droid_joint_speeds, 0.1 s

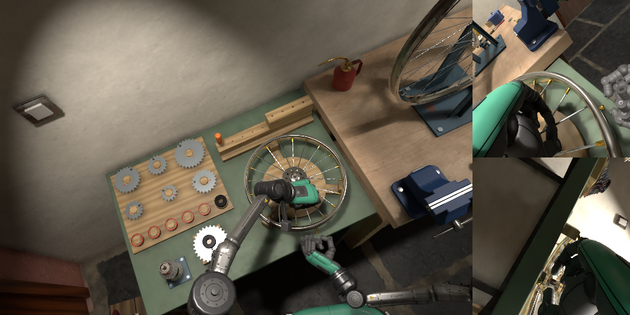R joints 45 22 -100 95 -51 -60 24, 452 62 21, 96 -21 -19, 21 98 0, 10, tips 17 29 107, 18 65 108, 6 44 74, -10 40 66, -21 39 60. L joints 92 33 -113 72 -42 47 111, 532 86 80, -3 -3 -100, -10 99 -3, 0, tips 18 -38 106, 19 -51 108, 6 -44 65, -10 -43 57, -21 -41 52. Torso joints 331. Base. Camera 250 218 1181, 40 5 -91, -12 -99 -11

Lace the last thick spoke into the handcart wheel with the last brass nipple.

[-0.01, 0.01, 0.00, -0.02, -0.03, 0.01, 0.03, 0.89, 0.000, 0.000, 0.000, 0.000, 0.000, 0.000, 0.000, 0.000, 0.000, 0.000, 0.000, 0.000, 0.000, 0.000, 0.000, 0.00, 0.00, 0.00, 0.00, 0.00, 0.00, 0.00, 1.00, 0.000, 0.000, 0.000, 0.000, 0.000, 0.000, 0.000, 0.000, 0.000, 0.000, 0.000, 0.000, 0.000, 0.000, 0.000, 0.000, 0.000, 0.000, 0.00]
